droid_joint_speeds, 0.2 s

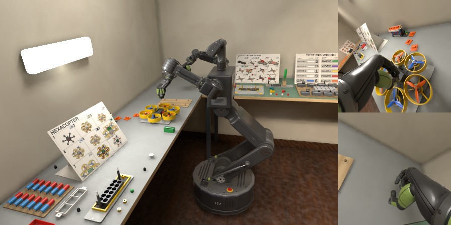R joints 92 86 -64 124 74 -92 54, 399 -394 1009, 1 0 -100, 94 -34 1, 11, tips 17 29 106, 18 65 108, 6 44 74, -10 40 66, -21 39 59. L joints 123 9 -115 99 -87 100 -43, 466 76 958, 4 7 -100, -54 -84 -8, 4, tips 14 -36 124, 24 -55 125, 6 -55 125, -10 -43 56, -22 -42 51. Torso joints 317. Base. Camera -224 1730 1590, 33 -86 -39, -94 -33 -8

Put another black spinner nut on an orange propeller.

[0.00, -0.01, 0.00, 0.01, 0.00, -0.01, 0.01, 0.89, 0.000, 0.000, 0.000, 0.000, 0.000, 0.000, 0.000, 0.000, 0.000, 0.000, 0.000, 0.000, 0.000, 0.000, 0.000, -0.34, -0.51, -0.05, -0.43, -0.03, -0.01, 0.23, 1.00, 0.005, 0.004, 0.004, 0.000, 0.000, 0.000, 0.000, 0.000, 0.000, 0.000, 0.000, 0.000, 0.000, 0.000, 0.000, 0.000, 0.000, 0.000, 0.00]
